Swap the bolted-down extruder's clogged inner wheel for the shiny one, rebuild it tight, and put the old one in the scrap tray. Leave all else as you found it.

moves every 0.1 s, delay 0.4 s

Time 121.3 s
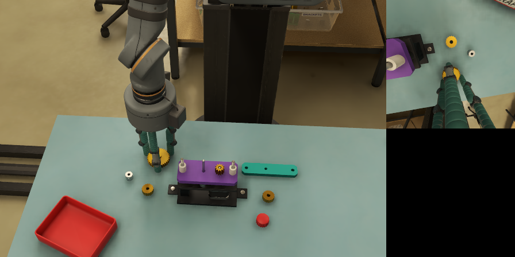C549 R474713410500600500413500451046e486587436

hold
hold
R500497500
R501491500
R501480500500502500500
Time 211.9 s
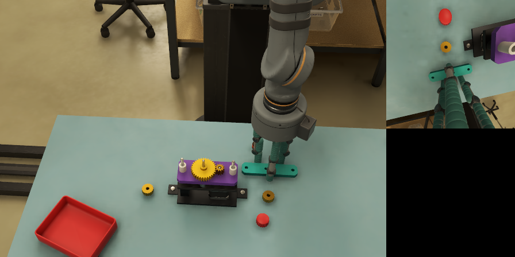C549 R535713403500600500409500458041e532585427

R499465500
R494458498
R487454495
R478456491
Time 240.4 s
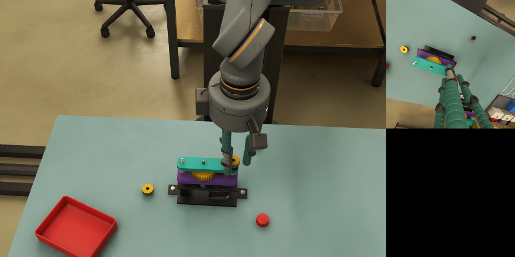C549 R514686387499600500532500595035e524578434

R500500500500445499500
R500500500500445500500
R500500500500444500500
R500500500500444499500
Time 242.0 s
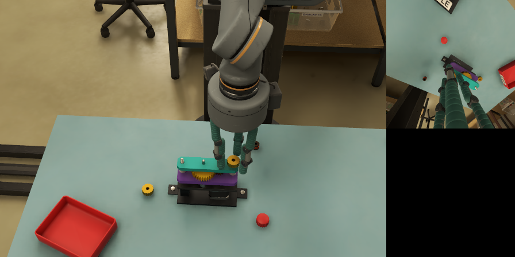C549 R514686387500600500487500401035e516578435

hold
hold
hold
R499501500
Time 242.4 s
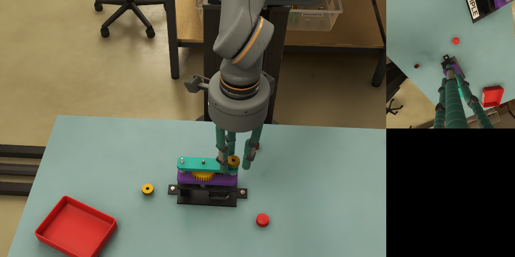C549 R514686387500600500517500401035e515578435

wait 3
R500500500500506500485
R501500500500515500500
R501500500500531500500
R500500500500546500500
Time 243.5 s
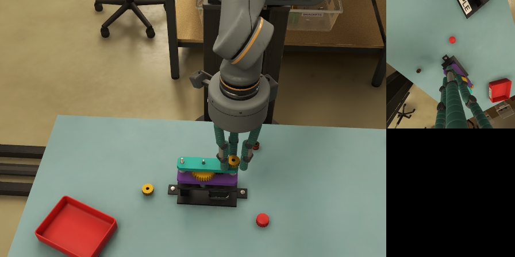C549 R514687387500600500482500402025e516578435

R500500500500556501500
R500500500500556501500
R500500500500555500500
R500500500500555500500
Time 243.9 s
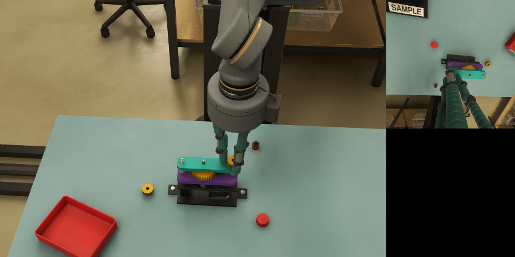C549 R514687387500600500415500447024e518578434

R500500500500555501500
R500500500500556501500
R500500500500555501500
R500500500500555501500
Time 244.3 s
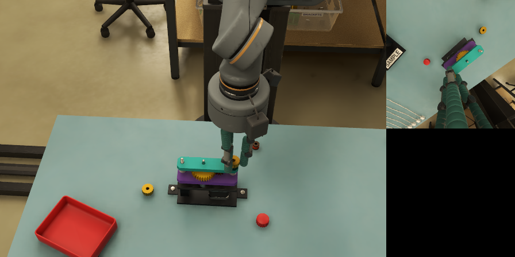C549 R514687387500600500404500527024e520578434

R500500500500555501500
R500499500500555501500
R500499500500555501500
R500499500500555501500
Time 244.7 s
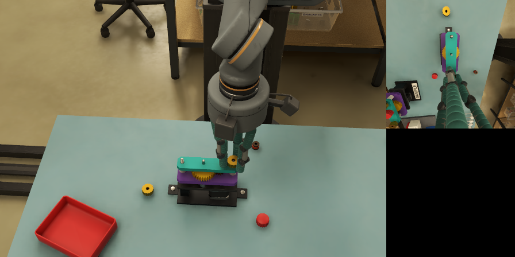C549 R514687387500600500456500590024e522578433

R500499500500556501500
R500499500500556501500
R501499500500555501500
R501499500500556501500
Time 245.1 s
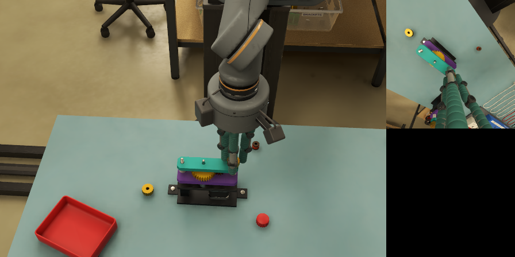C549 R514687387500600500526500596024e523578433

R501499500500555500500
R501499500500551500500
R501499500500533500500
R501499500500512500500
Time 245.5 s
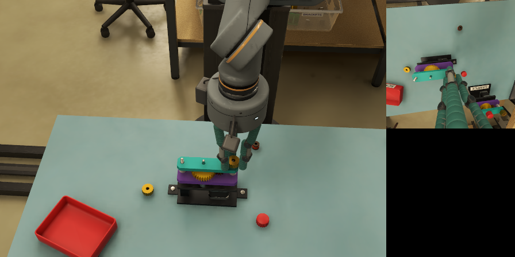C549 R514687387500600500594500535024e526579434

hold
hold
R501499500500498500511
R501499500500493500500
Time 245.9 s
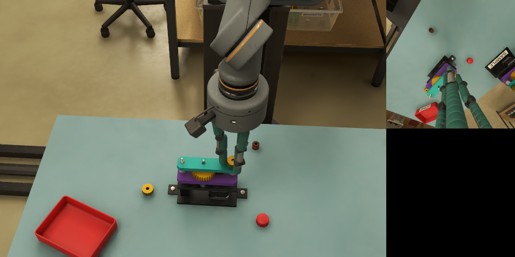C549 R513687387500600500597500476024e527580434

R500500500500474500500
R499501501501455500500e493497498
R499500500500447500500
R499500500500445499500
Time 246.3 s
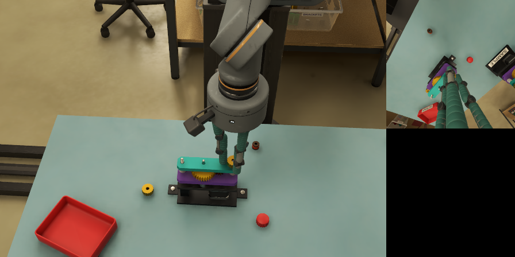C549 R514687387500600500598500478028e527580434

R500500500500445499500
R500500500500445500500
R500500500500445500500
R500500500500444499500
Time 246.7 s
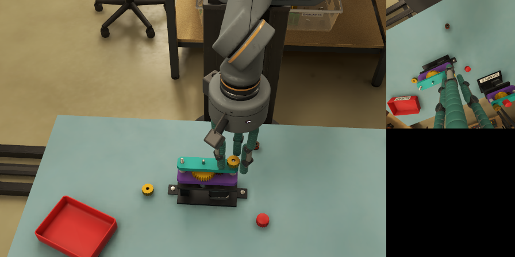C549 R514687387500600500594500533035e525579434

R500500500500445499500
R500500500500446499500
R500500500500445499500
R500500500500445500500
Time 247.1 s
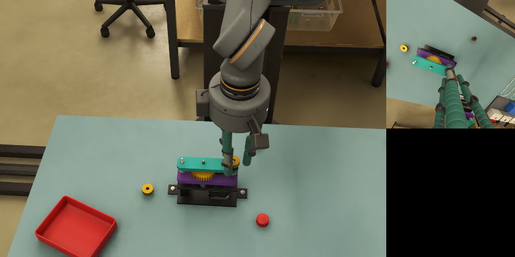C549 R514687387499600500529500596035e523578433

R500500500500445500500
R500500500500445499500
R500500500500445499500
R499500500500445499500
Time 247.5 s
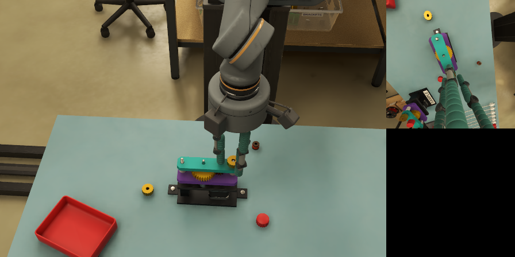C549 R514687387500600500449500586035e521578434

R500500500500445500500
R500500500500445500500
R500500500500445500500
R500500500500445499500
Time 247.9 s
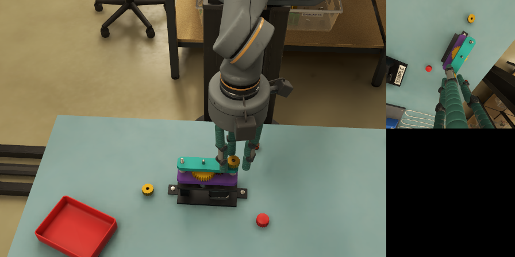C549 R514687387500600500402500520035e519578434

R500500500501444499500
R500500500501445500500
R500500500500445500500
R500500500500445499500
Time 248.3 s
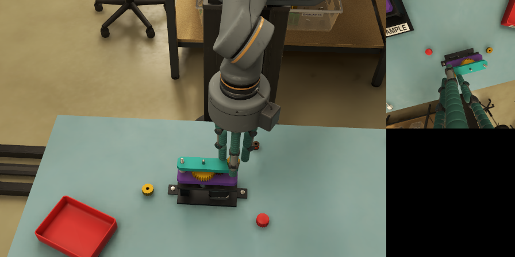C549 R514687387500600499413499450035e517578434

R500500500500445499500
R500500500500445500500
R500500500500445500500
R500500500500449499500
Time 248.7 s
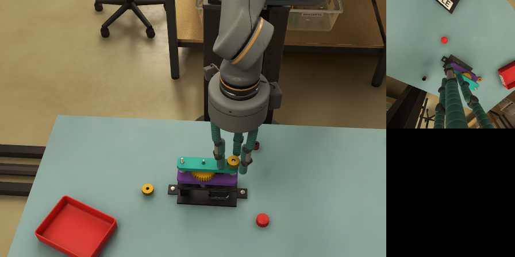C549 R514687387500600500489500401035e515579435

R500500500500468499500
R499500500500489500500
hold
hold
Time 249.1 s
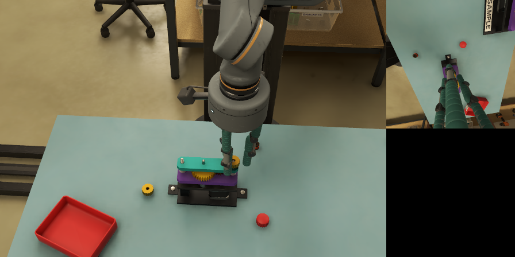C549 R514687387500600500565500424035e514579435

R500500500500502500479
R500500500500508500500
R500500500500526500500
R501500500500544500500
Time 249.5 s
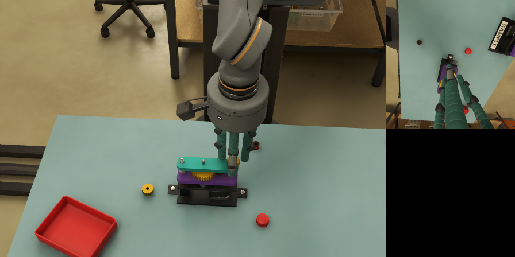C549 R514687387500600500579500438035e513579435

R500500500500553501500
R500500500500555501500
R500500500500554500500
R500500500500555500500
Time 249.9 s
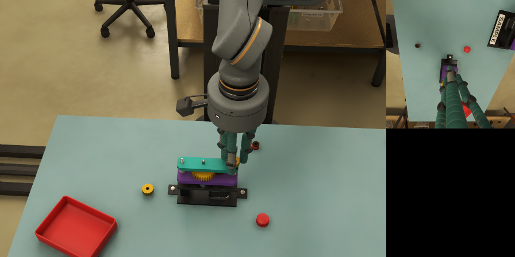C549 R514687387500600500559500419025e514579435

R500500500500555500500
R500500500500555500500
R500500500500555501500
R500500500500555501500
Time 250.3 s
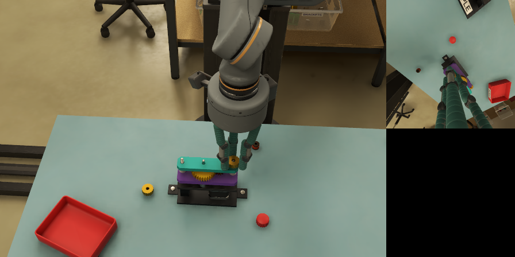C549 R514687387500600500481500402024e515578435

R500499500500555501500
R500499500500554501500
R500499500500555501500
R500499500500555501500
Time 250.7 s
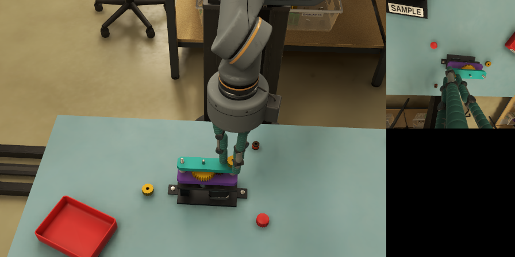C549 R514687387500600500415500447024e517578434

R500499500500555501500
R500499500500554501500
R500499500500554501500
R500499500500555501500
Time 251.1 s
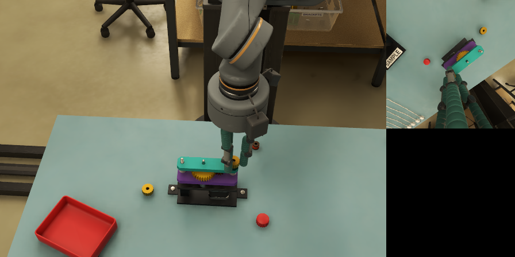C549 R514687387500600500404500527023e519578434

R500499500500554501500
R500499500500554501500
R500499500500555501500
R500499500501554501500
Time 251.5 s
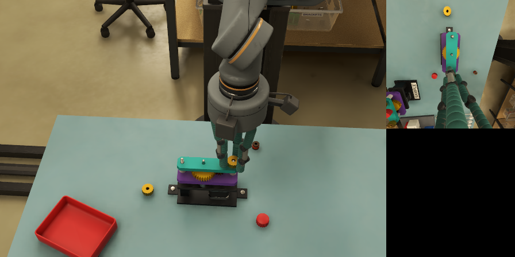C549 R514687387500600500454500589023e521578434

R500499500501546501500
R500499500500538500500
R500499500500530500500
R500499500500522500500
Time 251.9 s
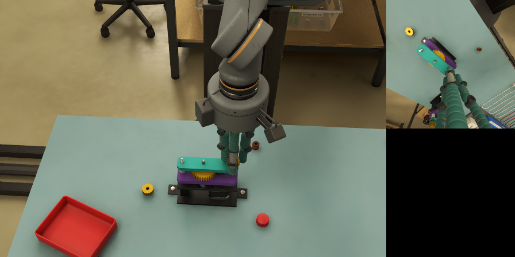C549 R514687387500600500534500594023e523578434

R500499500500513500500
hold
hold
hold
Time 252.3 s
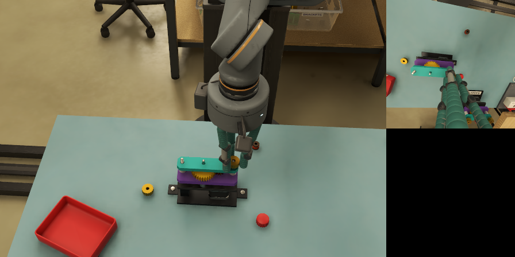C549 R514687387500600500577500564023e524579434

hold
hold
R500498500
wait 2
R500498500500511500500
R500498500500521500500
R500498500500526500500
R500498500500524500500
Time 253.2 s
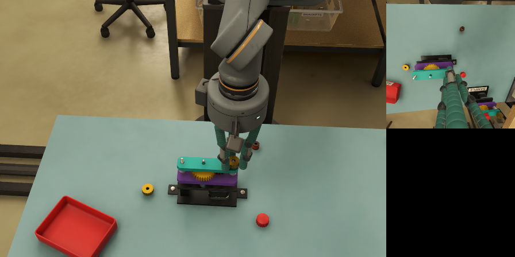C549 R514687387500600500581500559023e524579434

R500498500500516501500
hold
R501498500500502500500
hold
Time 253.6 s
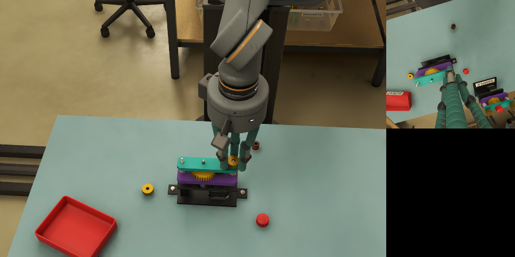C549 R514687387500600500595500530024e525579434

hold
R501498500500503500500
R501498500500505500500
R501498500500506500500
R501499500500506500500
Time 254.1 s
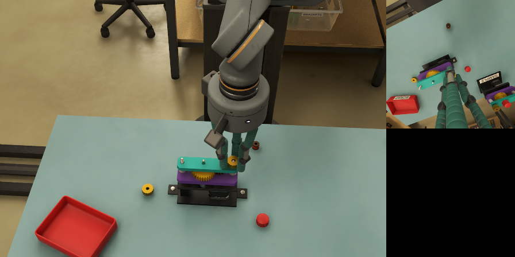C549 R513687387500600500597500525024e526579434

hold
hold
R501499500500501499510
hold
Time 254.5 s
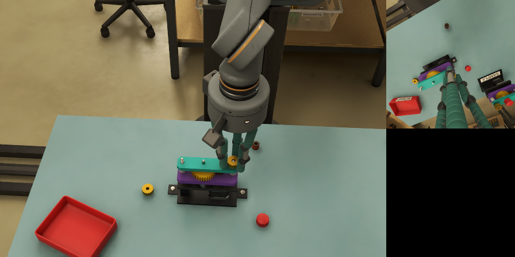C549 R514687387500600500598500520024e526579434

R500499500
R500500500500500500500
R500499500500499500500
R500494501500492500500
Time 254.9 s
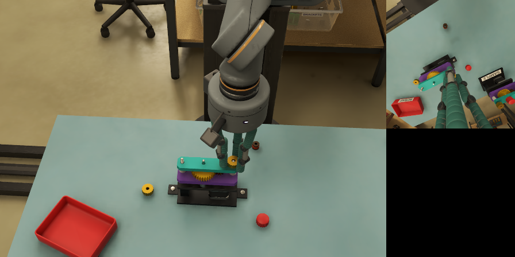C549 R514686387500600500599500517028e526579434

R500487501500484500500
R499480501500481500500
R496477500500481500503
R485479500500481500500
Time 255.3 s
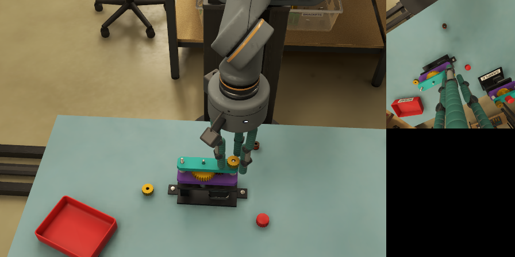C549 R514686387500600500598500519034e526579434

R471483500500481500500
R457489500501481499500
R448495500501480499500
R445504501500480500500
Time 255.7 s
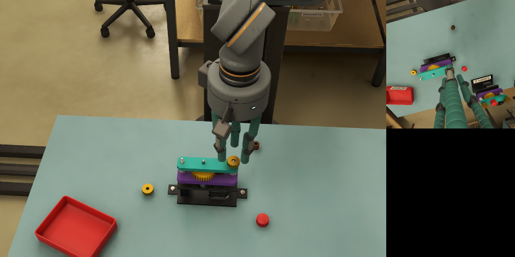C549 R513678387500600500591500542035e525576437

R447511501499481500500
R451520501500481500500
R456529500500481500500
R468540500499480500500
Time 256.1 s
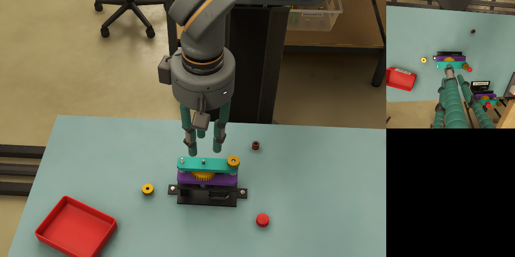C549 R493673388500600501572499569037e510577438

R481547500499480500500
R493544500499481501500
R499536499499482501500
R501524500499487500500
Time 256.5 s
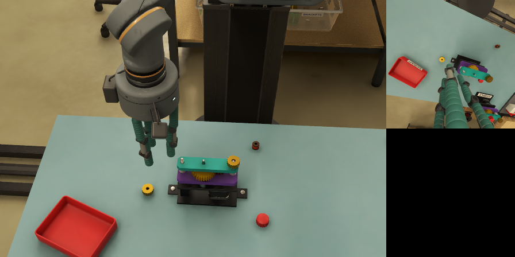C549 R473684388500600501549499587037e496585434

R500514500499494500500
R500505500
R501501500500499500500
hold
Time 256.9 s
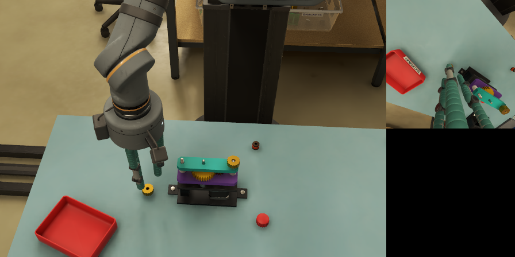C549 R470701388500600501523499597037e492593429

hold
hold
hold
hold
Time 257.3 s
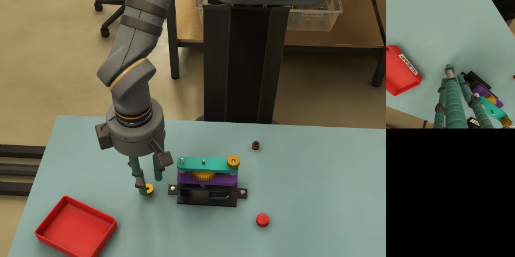C549 R470704388500600500519500598037e492594429

hold
R500501500
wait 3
R500506500
R500513500
